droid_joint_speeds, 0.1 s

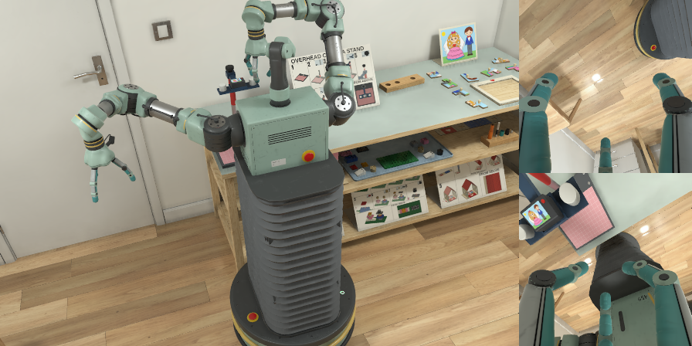R joints 132 15 -85 104 -86 116 22, 323 -7 406, 0 0 -100, -86 -52 0, 57, tips 0 -37 146, 31 18 146, -32 18 146. L joints 102 42 65 113 29 127 66, 49 608 252, 0 0 -100, 0 -100 0, 142, tips 0 82 147, 71 -41 147, -71 -41 147. Torso joints 254. Base. Camera -1361 398 1216, 79 -17 -59, -27 -96 -7

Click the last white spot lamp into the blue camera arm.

done
